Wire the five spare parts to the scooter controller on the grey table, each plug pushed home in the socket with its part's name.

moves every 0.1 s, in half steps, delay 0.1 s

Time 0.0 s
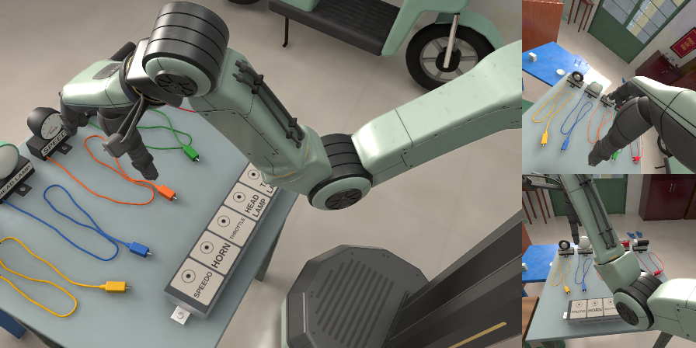C555 R463633348500600500415500552115t519487648i527625649m505626650r484626645e546640350

hold
Rm500498500
Ri497500500m500477498r500488501
Ri495500500m501448482r500451492
Ri493500499m502436455r502430465
Rm502455450r503442438
Rm502481465r503474446
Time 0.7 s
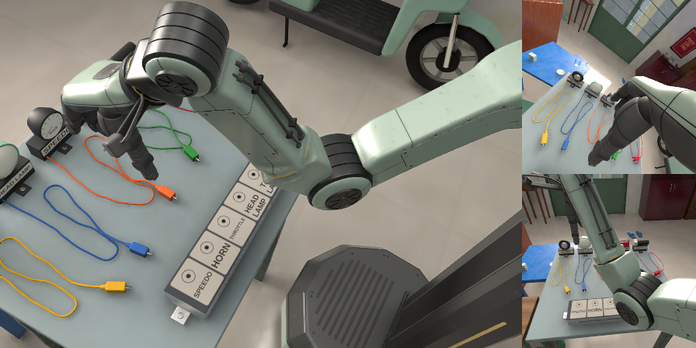C555 R463633348500600500415500552083t519487647i520622650m507557608r486553609e546640350

Rm501496487r501495471
Rm500498492r500500491
Rm500500494
Rm500500496 B501500504
B503500515
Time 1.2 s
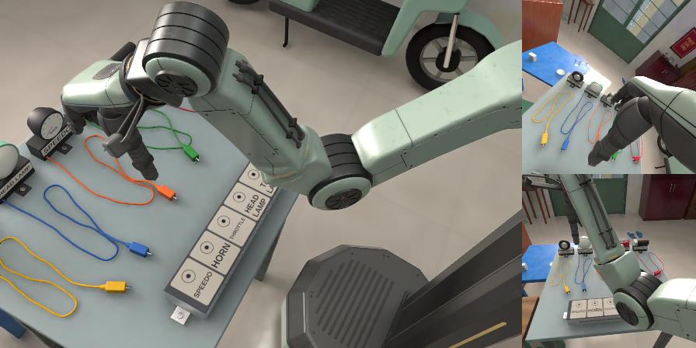C555 R463633348500600500415500552080t520487647i520621650m508553590r486549580e546640350

B507500529
R499500496 B510500541
B512501550
B513501555
R500500498 B513501555
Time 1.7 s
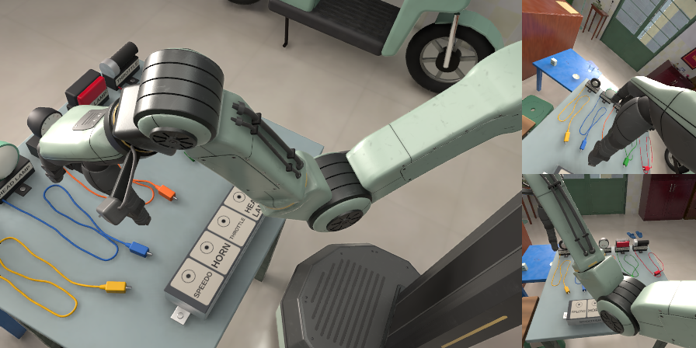C555 R462633322500600500407500538080t520487647i520621650m508553590r486549580e544640337

B512501551
B510501544
B508500533
R502500502 B505500520
R501500504
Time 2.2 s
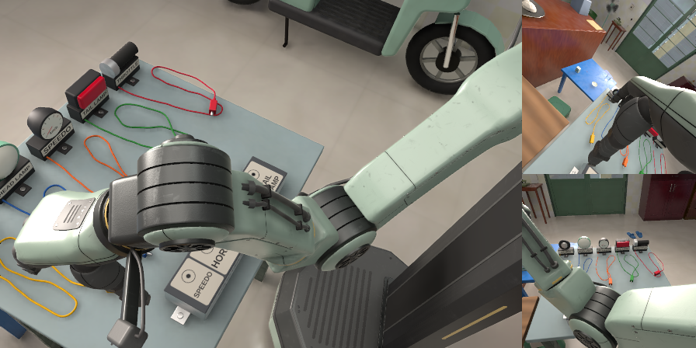C555 R465633298500600500403500524080t520487647i520621650m508553590r486549580e544640325

R501498506
hold
hold
hold
R500512516496492499500t500501500i499500500
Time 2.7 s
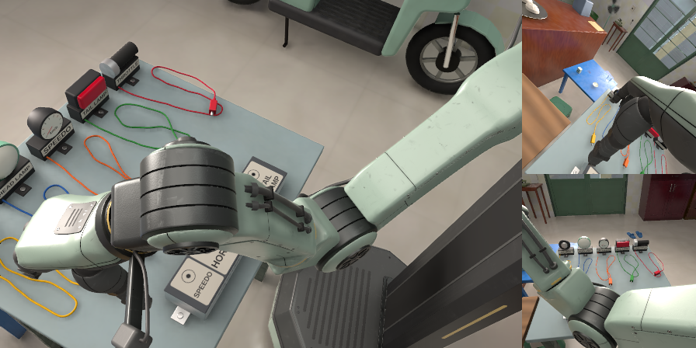C555 R465633298500600500403500524080t520487647i520621650m508553590r486549580e544640325

R501526535494484497500t500504501i500497500
R501540555491476495500t500507501i500494500
R501548567487472494500t500509501i500491500
R502552571485468494500t500510500i500490500
R502552571485466494500t500510500i500490500
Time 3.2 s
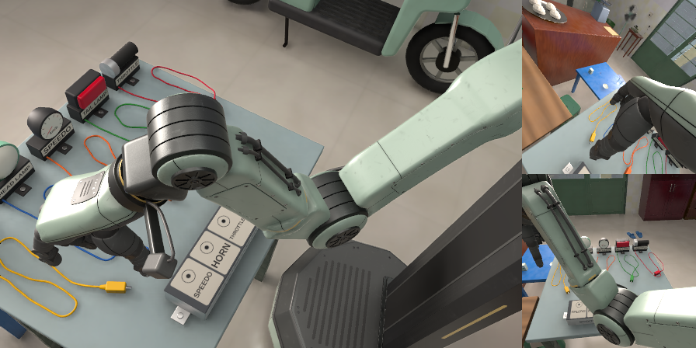C555 R465642311504600492400505504067t520496649i519612650m508553590r486549580e545648337

R502554571485468494500t500511500i500490497
R502554573485468494500t500510499i500490491
R500556575485468494500t500510495i501490486
R500556575485468494500t500511487i502491484
R501558579487468494500t502511482i502491489
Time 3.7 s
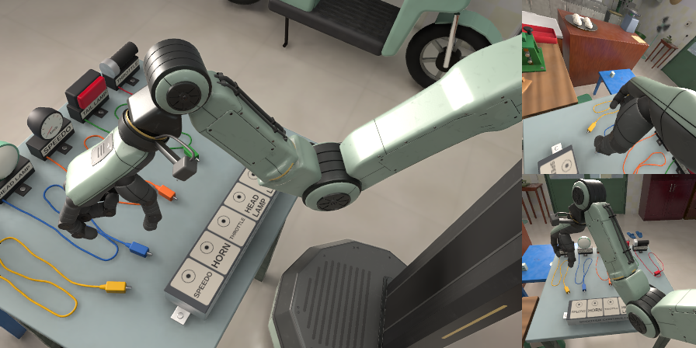C555 R466659332515597481406509468037t520515643i521592635m508553590r486549580e549658362

R502560585487468494500t502508485i502491495
R502560587487468494500t501508492i500497499
R502558589486468496500t500509498i500496500
R502558589486470496500t499500501i500498499m500500499
R502558587487472494500t500503500i501492497m500500497r500500498
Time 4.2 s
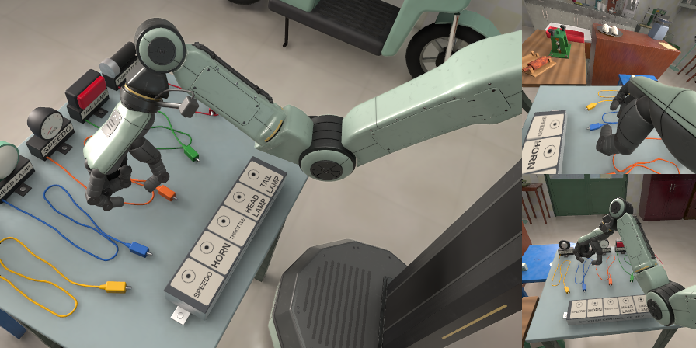C555 R467675355527593475420507440020t522528629i523583630m508553590r486549580e550658378

R503556583489472494500t500496499i500498500m500499500r500499500
R501552579490474497500t501501499m500500501r500500501
R503548565490476497500t501502500r500500501
R501544549492478497500t501507498i501495498m500500498r500501498
R500542540492480497500t500501500i500501500m500500501r501500500
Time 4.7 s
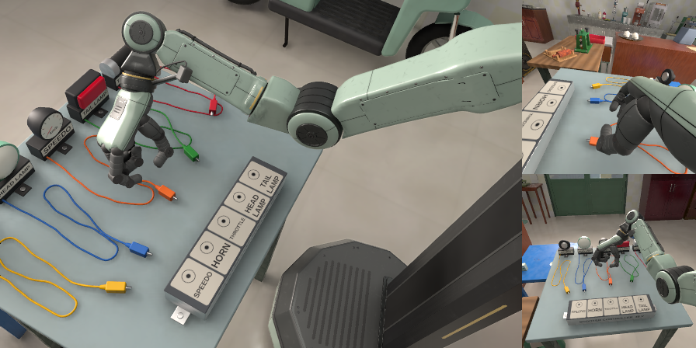C555 R469688373536589472436503423019t522529629i523581630m508552589r486548580e545651388

R500536532494482497500t500501501m500500501r500500501
R501528522496486497500
R500518512498492498500t500501500
R501510506500496500500
R500504502
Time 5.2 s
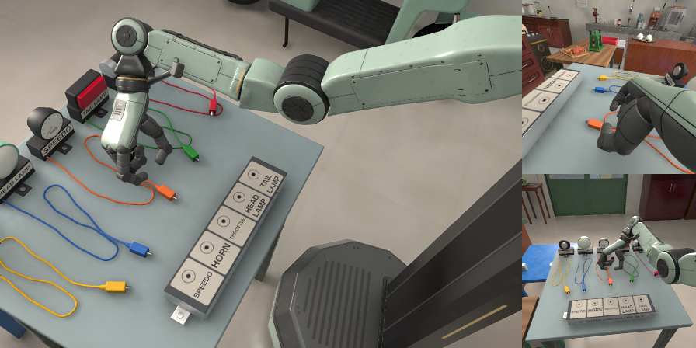C555 R469696380542586473447500415016t522531629i523582630m508552590r487549580e538642394

R500502500
R500500500500500500500
hold
hold
R507512493500504500500
R514524488500508500500
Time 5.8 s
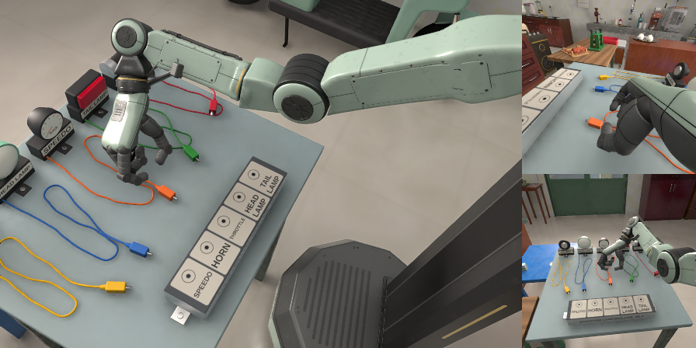C555 R469697380542587473446500416016t522531629i523582630m508552590r487549580e539643394

R519534482500510500500
R519536482500512500500
R516540484500510500500
R512538489500508500500
R507530495
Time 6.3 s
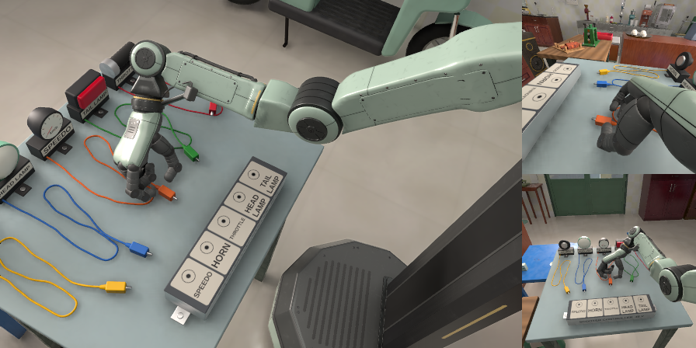C555 R474706376540587470439500421016t522531629i523582630m508552590r487549580e546651391

R502520498
R500510500
R500506500
R500502500
hold
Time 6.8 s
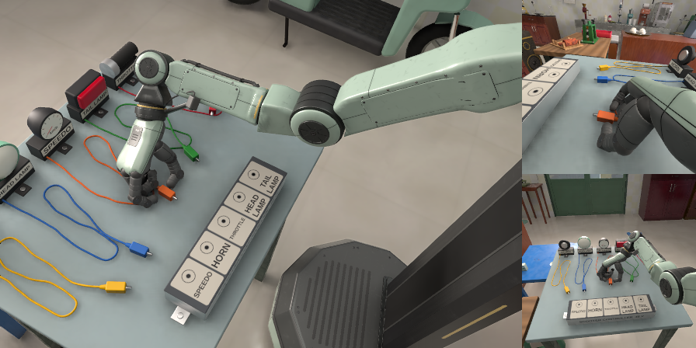C555 R474710375539587469438500422016t522531629i523582630m508552590r487549580e547652391

hold
hold
hold
Rt500503500i500497500
Rt500505500i501496500
Ri501496500
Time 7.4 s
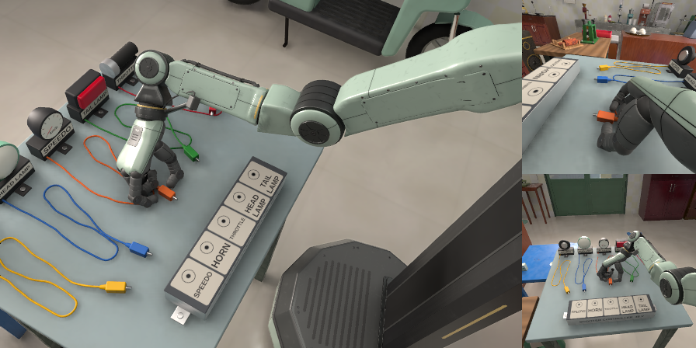C555 R474710375539587469438500422013t523534629i523580630m508552590r487549580e547652391

Ri501496500
Ri500496500
Rt500501500i500496500
Rt500502500i500496500
Rt500503500i500496500
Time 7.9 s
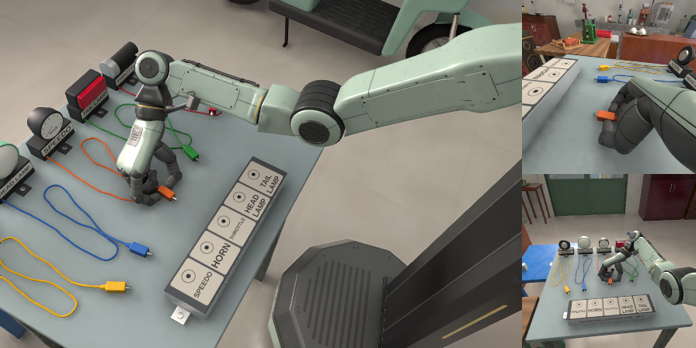C555 R474710375539587469438500422007t523537629i524574630m508552590r487549580e547652391

Ri500496501
Rt500498500i500498500
Rt500505497i501494497m500500498r500500498
Rt501514494i502487493m500499496r500500496
Rt502520491i504483490
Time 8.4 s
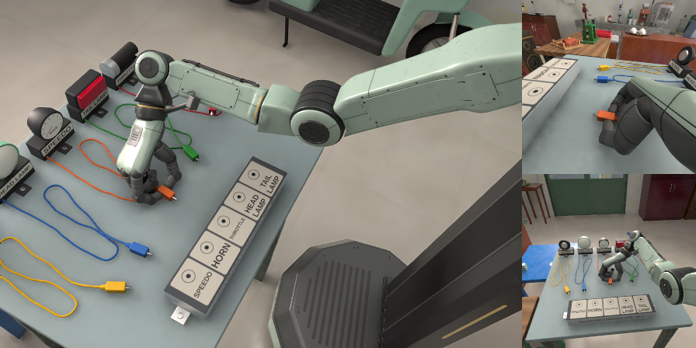C555 R474710375539587469438500422003t522539628i524571630m508552588r487549578e547652391

Rm500500496r500500496
Rm500500496r500500497
Ri504482490m500500496r500500497
Rt502519491m500500496r500501497
Rm500500496r500501497
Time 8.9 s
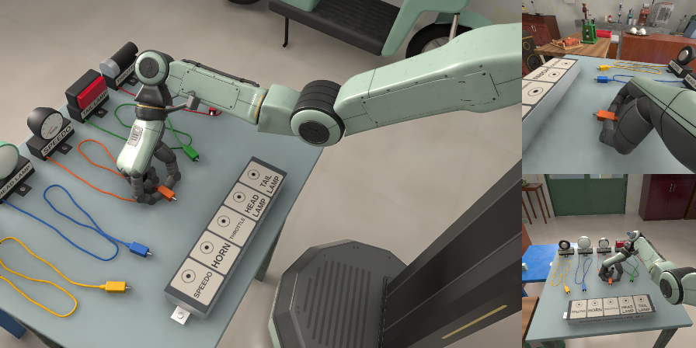C555 R474710375539587469438500422002t522539629i524571631m508552581r487549573e547652391

hold
R500492500501500504500t502519490i504481489m500501497r500501497
R500474498503496510500
R501454496505494519500
R501438494508492527500m500501498r500501498
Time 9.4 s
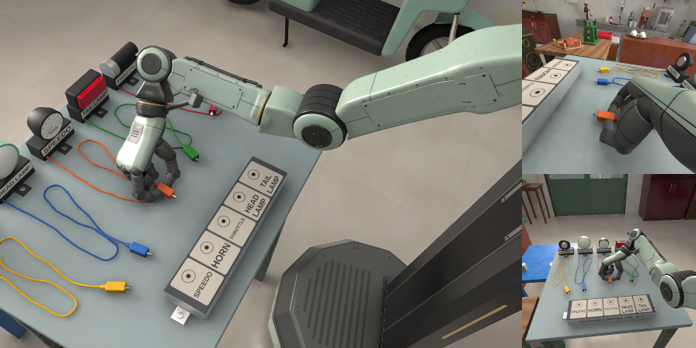C555 R474704375532590472440497420003t522540629i524571631m508553577r486551569e550656389

R500438486510490532500
R496446469510490532500
R492460453508488531500
R488472440509488534500
R487478432509490534500
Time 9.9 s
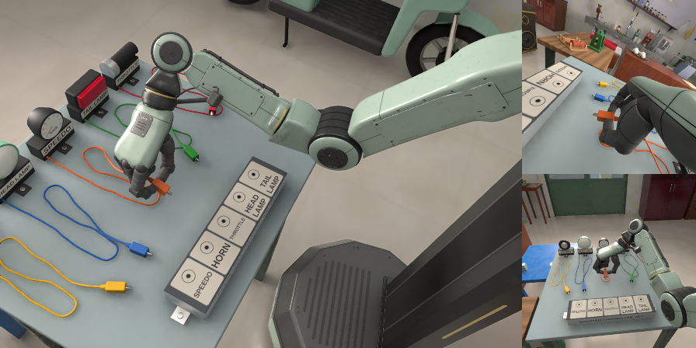C555 R471692366505598483450488414003t522540629i524571631m508554576r486551567e558663382

R488478430509490534500
R487478432507490533500
R487480432507490533500
R487482432509490534500
R489482434509490534500
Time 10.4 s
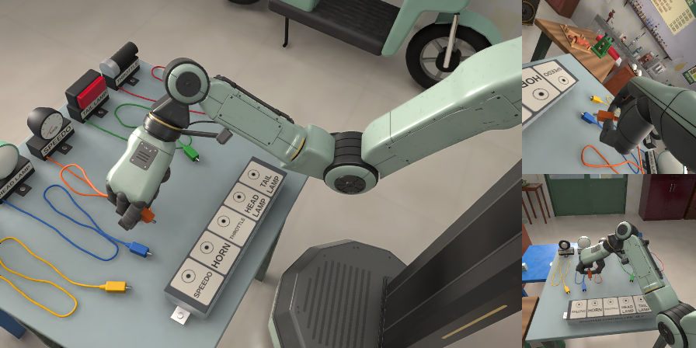C555 R466686347475596491464482408003t522540629i524571631m508554576r486551567e565668373

R496484439509490536500
R509488447509488536500
R522492455509488534500
R533496464509490534500
R544502472509490534500
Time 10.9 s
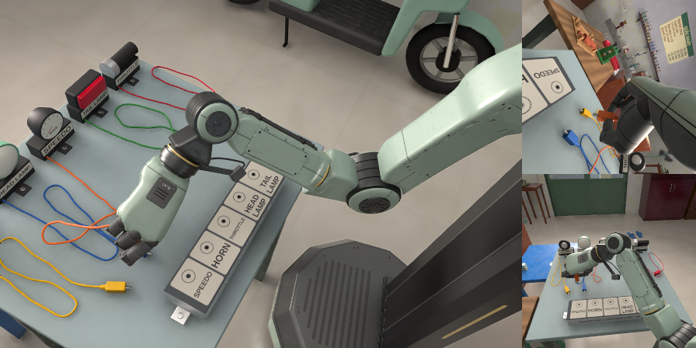C555 R467682334448585496478482404003t522540629i524571631m508554576r486551567e575672368

R554506477507490533500
R559508482507490535500
R561510484509490536500
R559512484509490534500
R553516483510490532500
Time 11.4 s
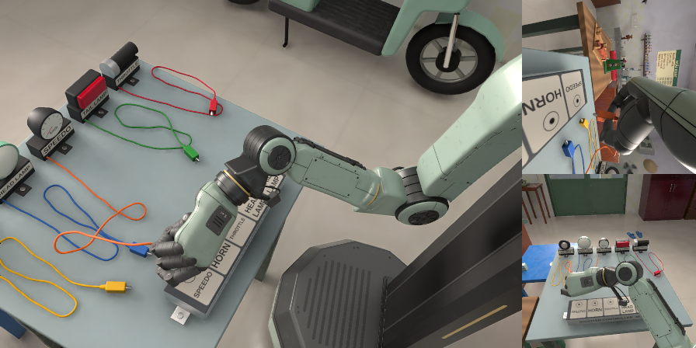C555 R483683328422562497494487401003t522540629i524571631m508554576r486551567e606679367

R542518486507490525500
R525522491506494517500
R513518496503498510500
R506512497501498506500
hold
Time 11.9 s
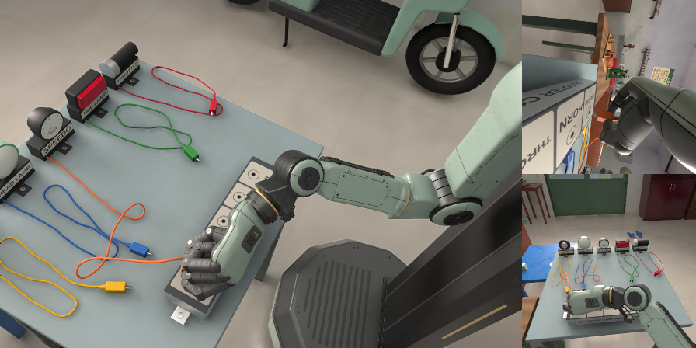C555 R489687326413549495500491400003t522540629i524571631m508554576r486551567e619679368

R500502500
hold
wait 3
R502506500
R504510499
R504510499
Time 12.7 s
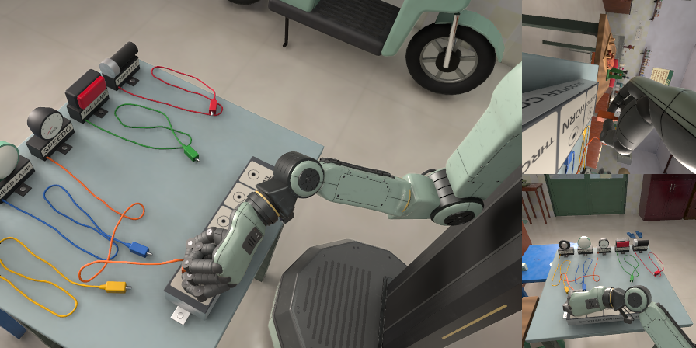C555 R489688326413549495501491400003t522540629i524571631m508554576r486551567e619679368

R502508500
R498508500
R498508502
R498510502
R498514502
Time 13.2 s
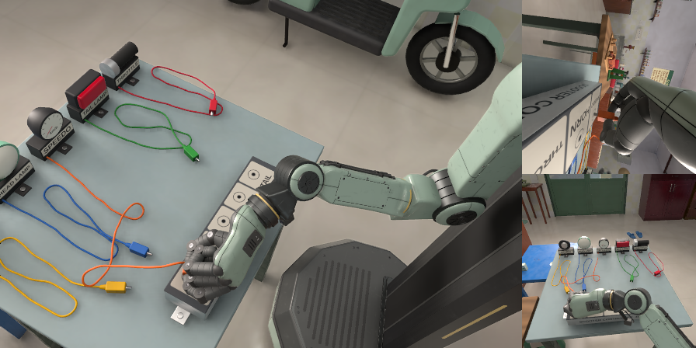C555 R489690326413549495501491400003t522540629i524571631m508554576r486551567e620679368

R498516502
R498516502
R498520502
R498524502
R498526502
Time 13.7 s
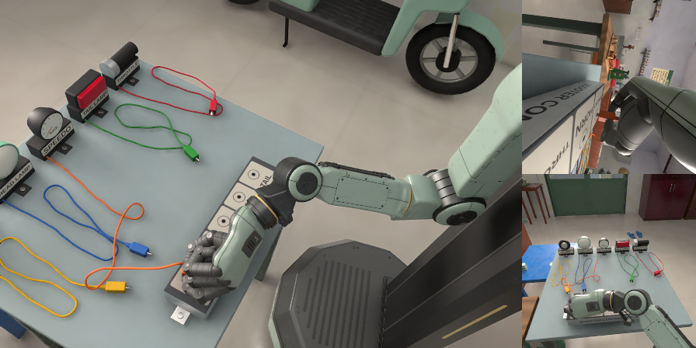C555 R489691326413549495501491400003t520540628i524571631m508554576r486551567e619679368

R498526502
R500528502
R498528502
R498528502
R498532502
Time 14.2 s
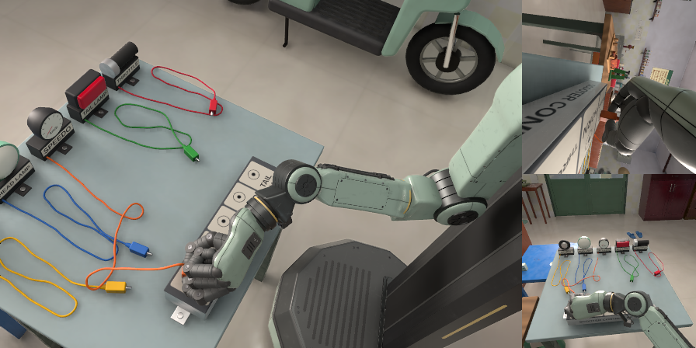C555 R489693326413548495501490400003t518541627i524572631m508554576r486551567e620679368

hold
hold
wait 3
R496522501t504509497i502489495
R496514501t501500500i500499500
R496508499t500499500i500501500
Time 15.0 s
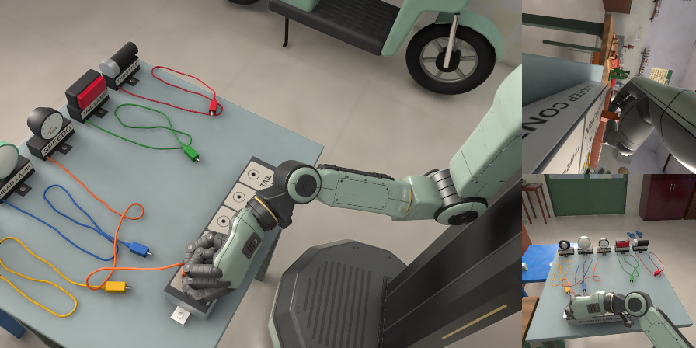C555 R489693326413549495501490400002t517541627i524572632m508554576r486551567e620679368

R496502499
R498498500t500498500i500501500
Ri500501500
Rt500494501i499505499m500500501r500500501
Rt503491502i499510499m500499506r500498506
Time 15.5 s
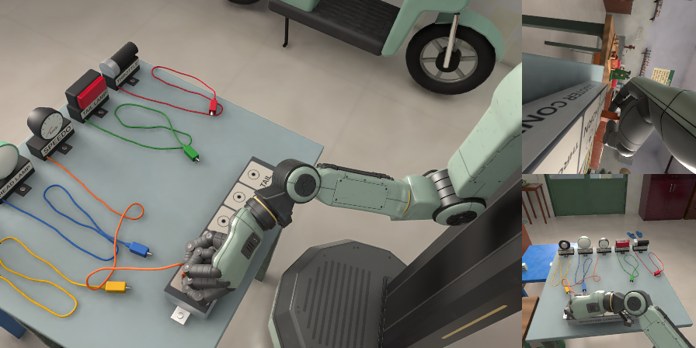C555 R489693326413549495501491400006t516539626i524574632m508554576r486551567e620679368

Rt504492502i499508499m500498509r500497508
R502498500t505497501i500503500m500498509r500497508
R518486502500500498500m500500507r500499506
R534470503499500496500m500501505r500500504
R526442502498502486500
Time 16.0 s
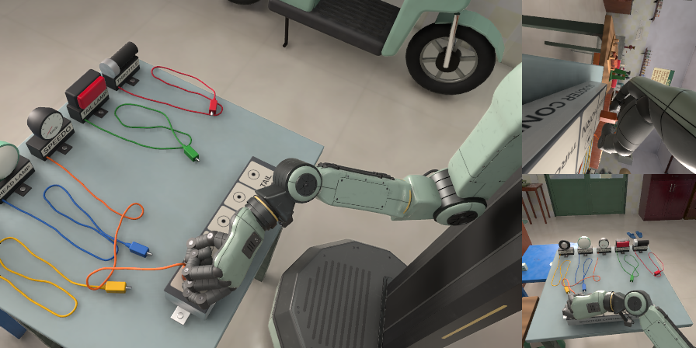C555 R490692326413550495501491400016t521531629i523582631m508552586r487548577e621679368

R510422499498504471500
R488426500497506465500r500500501
R473444502495506463500
R461464503495506461500
R451478501495506463500
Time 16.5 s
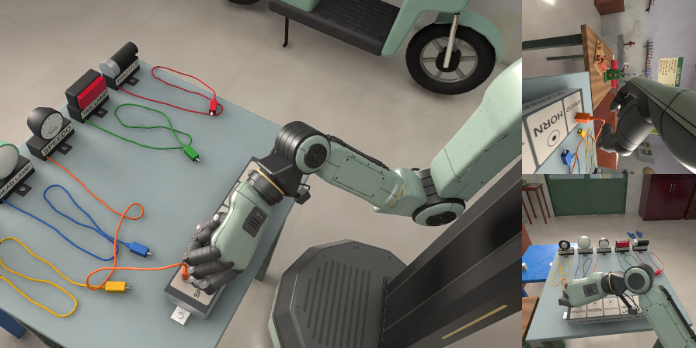C555 R491675327430572496494488401017t522531628i523582631m508553589r486548580e599679366

R447486501495506463500
R447490503497506463500
R447494503497506463500
R449498501495506465500
R451502501495506465500
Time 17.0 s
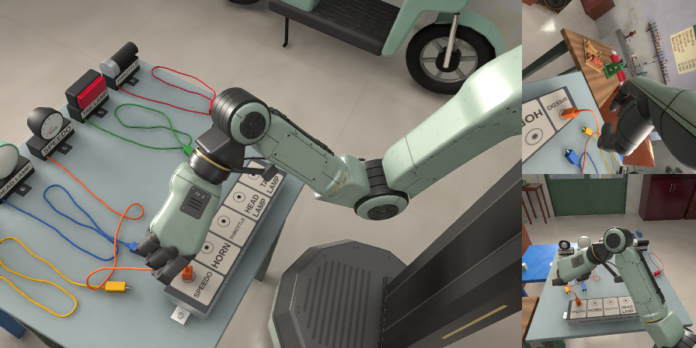C555 R480673327456590496485489402017t522531628i523582631m508553589r486548580e575672365

R451506503497506465500
R451510503497506465500
R453514502495506465500
R455518502495506465500
R455520502496506467500
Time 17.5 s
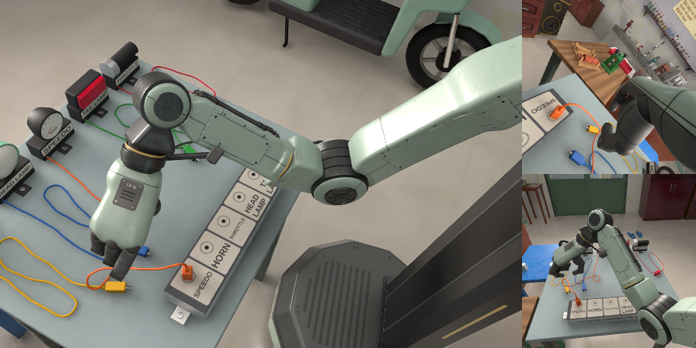C555 R467677328492599493475492404017t522531628i523582631m508553589r486548580e549658365

R457520502496504469500
R462518501496504471500
R465516501497506475500
R471514502497504477500
R473514502497504479500
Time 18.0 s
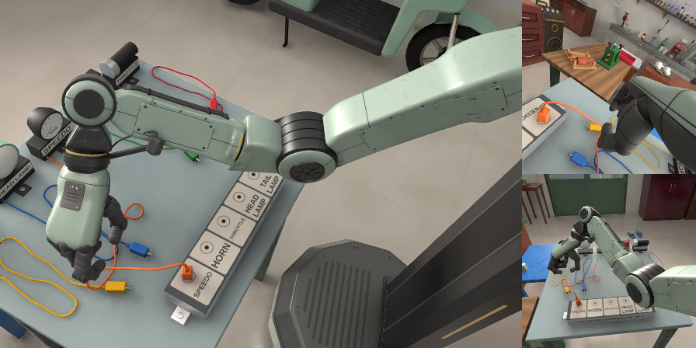C555 R457682328521597490469497405017t522531628i523582631m508553589r486548580e533642366

R473512502499504482500
R476512501498504484500
R484508500500502488500
R494504501
hold
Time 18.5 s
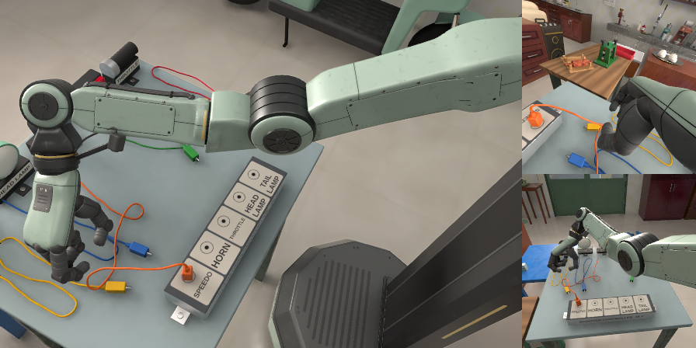C555 R452684328535593487467500406017t522531628i523582631m508553589r486548580e523628366

hold
hold
hold
R500504500
R500516500e502518500
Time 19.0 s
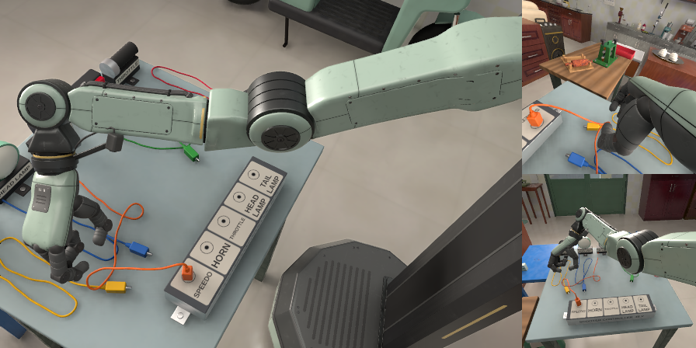C555 R452684328535593488467500406017t522531628i523582631m508553589r486548580e523627366

R500532500e502538500
R500542500e502548500
R498538500e500542500
R500528500e500528500
hold
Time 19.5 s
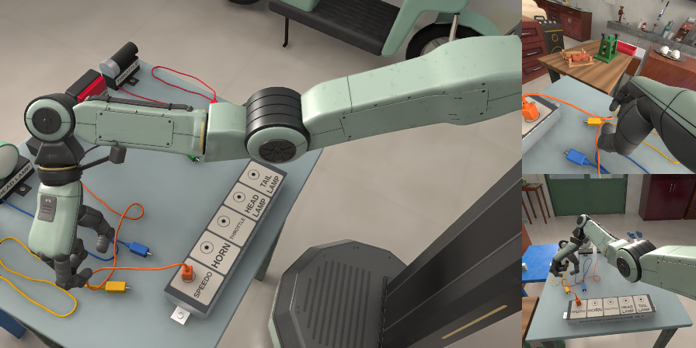C555 R452694328535593488466500406017t522531628i523582631m508553589r486548580e523637366

hold
hold
hold
R501502496
R503506480500496502500
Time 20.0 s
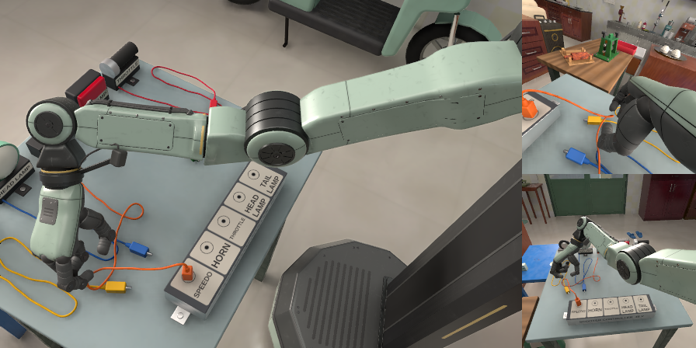C555 R452694328535593488467500406017t522531628i523582631m508553589r486548580e523637366

R505510462499492504500
R507512450501488504500
R507514447503488506500
R510516445501488506500
R509520451501488506500
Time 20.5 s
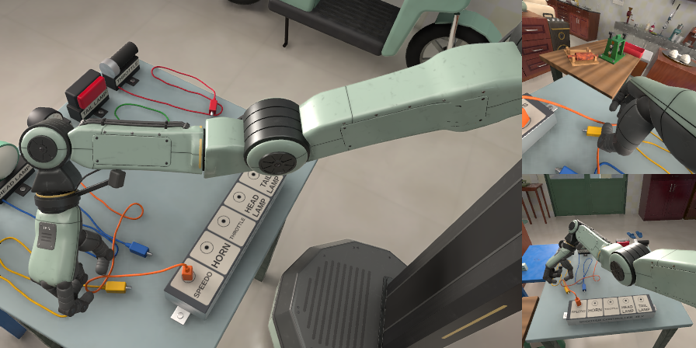C555 R454698317532594492475500403017t522531628i523582631m508553589r486548580e523636359

R507530467501490504500
R504540488
R505530521500498502500
R508514546
R511508554
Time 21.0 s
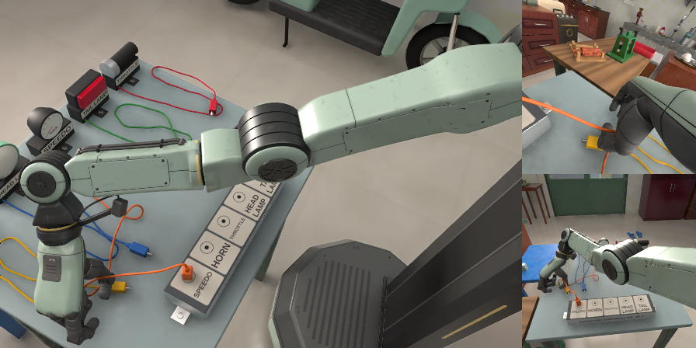C555 R455705314530595495481500402017t522531628i523582631m508553589r486548580e523637358

R510510546
R506518527
R503528508500500498500
R502526500t500498503
Rt499498503
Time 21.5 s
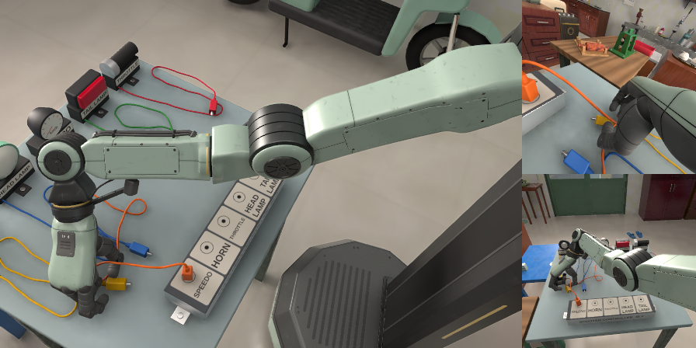C555 R456707323530595494481500402015t523533626i523582631m508553589r486548580e524639362

Rt500498502
Rt500500501
Rt499500500
Rt500501500
hold
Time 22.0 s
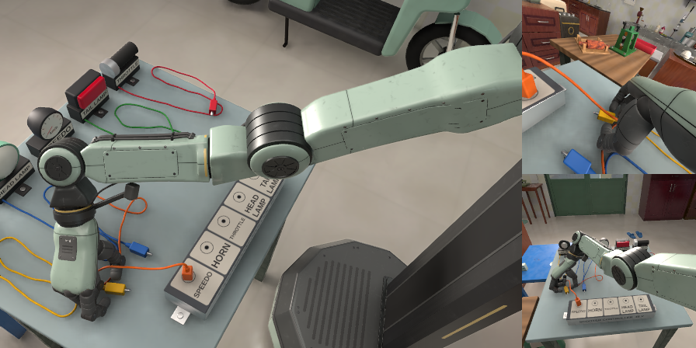C555 R457710322530595494481500402017t522531629i523581631m508553589r486548580e524639362

hold
hold
R502490500
R502484500
R500478500
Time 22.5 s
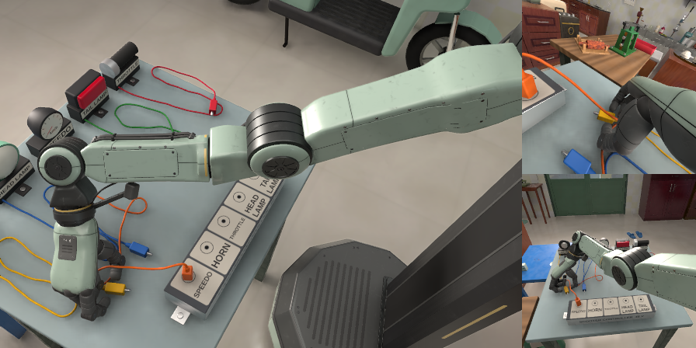C555 R457709322530595494481500402017t522531629i523581631m508553589r486548580e525639362

R500476500
R500484500
hold
hold
hold
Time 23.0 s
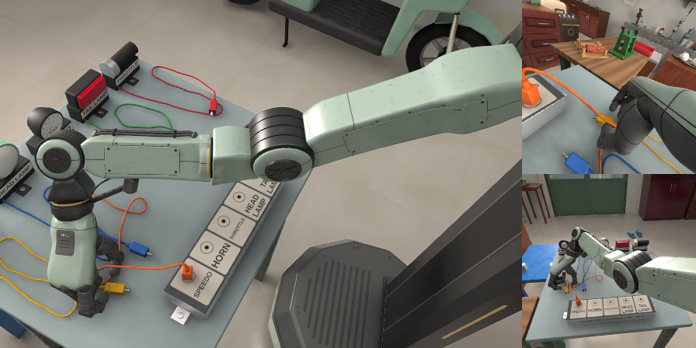C555 R457705322530595494481500402017t522531629i523581631m508553589r486548580e526641362

R505488509t500497500i499503500
R511476520t500493500i499507500
R515470524t499490502i498510502
R513466522t495489509i497510508
R510464516t496492509i498507509
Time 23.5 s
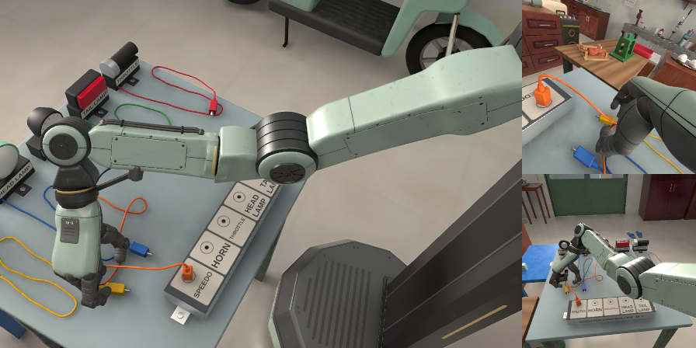C555 R460699327530595494481500402032t521521633i521592634m508553589r486548580e529647364

R507460509t497496506
R505460505t501499501
R504458503t501500500
R502456502
R502458502
